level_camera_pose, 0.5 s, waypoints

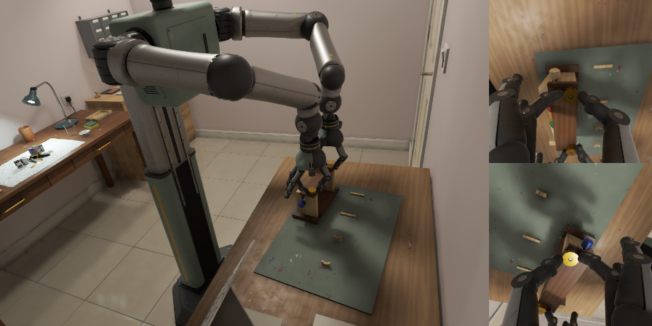R 127 630 856, 0 100 0, -100 0 5, 21, tips 0 -21 144, 23 82 144, 0 19 146, -23 78 145. L 213 630 986, 1 100 1, 78 0 -63, 21, tips 0 20 144, 23 -80 145, 0 -18 146, -23 -78 145. Base. Camera 762, -7 51 86, 99 15 0
R532658464500600500400500505021t500500500i500500500m500500500r500500500 L553657496501600501578500437021t500500500i500500500m500500500r500500500 B500500500

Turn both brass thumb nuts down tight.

R532658464500600500400500506050t500485500i500514490m500518500r500516491 L553658496501600501578500437050t500515501i500486492m500483501r500483490
